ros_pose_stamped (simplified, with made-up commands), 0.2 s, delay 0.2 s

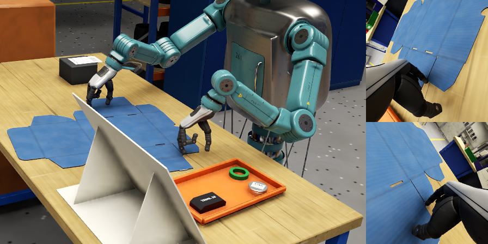R 672 -137 17, -4 -14 -99, 99 15 -6, 36, tips 16 12 124, 16 82 125, 6 44 74. L 537 293 22, -11 22 -97, -88 43 20, 36, tips 15 -12 124, 15 -83 125, 6 -44 74. Base. Camera 1393 1544 765, -49 -77 -40, -86 50 9
right_pose: {position: {x: 0.6719, y: -0.1366, z: 0.0172}, orientation: {x: 0.650, y: 0.756, z: -0.067, w: 0.033}}
right_gripper: {position: 0.0359}
right_thumb: {thumb_x: 0.0156, thumb_y: 0.0119, thumb_z: 0.1245}
right_index: {index_x: 0.0155, index_y: 0.0819, index_z: 0.1255}
right_middle: {middle_x: 0.0064, middle_y: 0.0437, middle_z: 0.0743}
left_pose: {position: {x: 0.5370, y: 0.2932, z: 0.0219}, orientation: {x: -0.522, y: 0.844, z: 0.123, w: 0.010}}
left_gripper: {position: 0.0363}
left_thumb: {thumb_x: 0.0154, thumb_y: -0.0121, thumb_z: 0.1243}
left_index: {index_x: 0.0147, index_y: -0.0831, index_z: 0.1251}
left_middle: {middle_x: 0.0064, middle_y: -0.0436, middle_z: 0.0743}
base: {forward: 0.0000, left: 0.0000, turn_left: 0.000}

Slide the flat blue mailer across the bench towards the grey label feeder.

right_pose: {position: {x: 0.6369, y: -0.1659, z: 0.0163}, orientation: {x: 0.646, y: 0.759, z: -0.072, w: 0.030}}
right_gripper: {position: 0.0348}
right_thumb: {thumb_x: 0.0155, thumb_y: 0.0120, thumb_z: 0.1245}
right_index: {index_x: 0.0159, index_y: 0.0807, index_z: 0.1255}
right_middle: {middle_x: 0.0064, middle_y: 0.0437, middle_z: 0.0737}
left_pose: {position: {x: 0.4949, y: 0.2623, z: 0.0207}, orientation: {x: -0.525, y: 0.842, z: 0.124, w: 0.006}}
left_gripper: {position: 0.0364}
left_index: {index_x: 0.0159, index_y: -0.0824, index_z: 0.1260}
left_middle: {middle_x: 0.0064, middle_y: -0.0435, middle_z: 0.0736}
base: {forward: 0.0000, left: -0.0001, turn_left: 0.000}
